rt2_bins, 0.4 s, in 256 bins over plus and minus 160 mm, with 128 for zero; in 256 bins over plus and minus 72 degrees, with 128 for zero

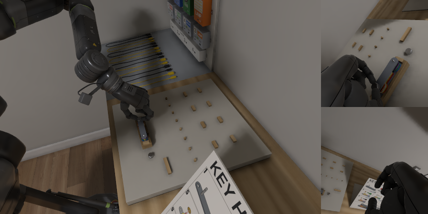R 298 46 563, 0 0 -100, 100 0 0, 11, tips 18 29 106, 17 65 108, 6 44 74, -10 40 66, -21 39 60. L 355 215 67, 0 0 -100, -98 20 0, 3, tips 18 -33 107, 18 -58 108, 7 -45 63, -10 -43 56, -22 -42 51. Base. Camera 472 -204 533, -8 71 -70, 99 -1 -12

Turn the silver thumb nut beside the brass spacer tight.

0 128 128 128 128 128 128 225 128 128 128 128 128 128 128 128 128 128 128 128 128 128 128 128 128 128 128 128 128 232 128 135 130 127 121 129 128 128 128 128 128 128 128 128 128 128 128 128
